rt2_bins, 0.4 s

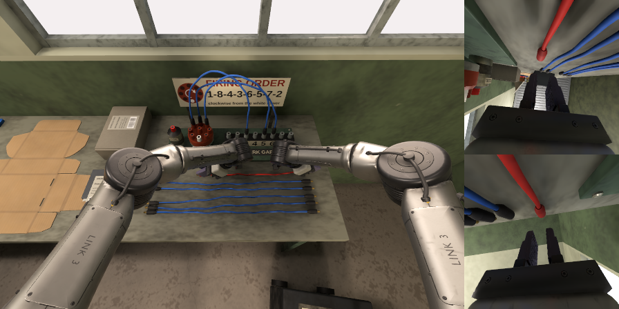R 588 -303 58, 8 -80 -60, 100 9 0, 19. L 567 108 64, -4 76 -64, -100 -5 -1, 19. Base. Head 0 58. Camera 229 0 709, 53 0 -85, 0 -100 0

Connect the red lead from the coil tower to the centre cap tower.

0 131 131 114 99 126 126 204 128 128 128 128 128 128 204 128 128 128 128 128
